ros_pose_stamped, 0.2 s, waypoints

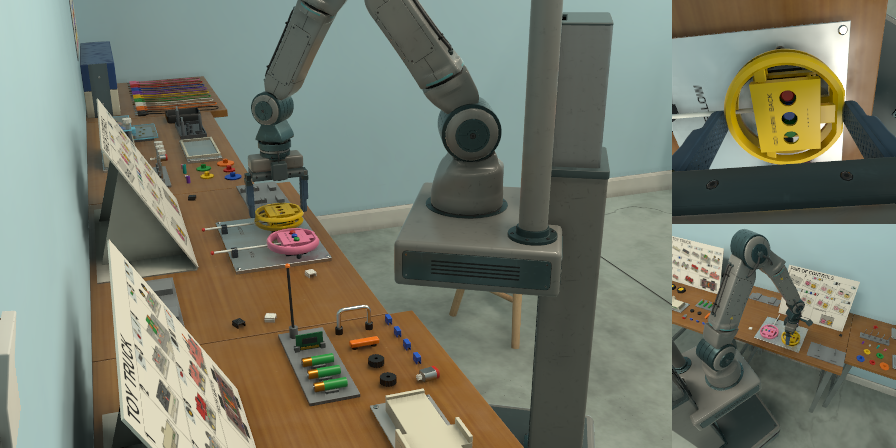R 462 14 49, 0 1 -100, -86 -50 -1, 103. Base. Camera -94 1601 674, 24 -90 -37, -97 -25 -3
pose: {position: {x: 0.4620, y: 0.0138, z: 0.0495}, orientation: {x: -0.867, y: 0.499, z: 0.001, w: 0.004}}
gripper: {position: 0.1025}
base: {forward: 0.0000, left: 0.0000, turn_left: 0.000}

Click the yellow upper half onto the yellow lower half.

pose: {position: {x: 0.4621, y: 0.0139, z: 0.0440}, orientation: {x: -0.867, y: 0.498, z: 0.000, w: 0.004}}
gripper: {position: 0.0928}
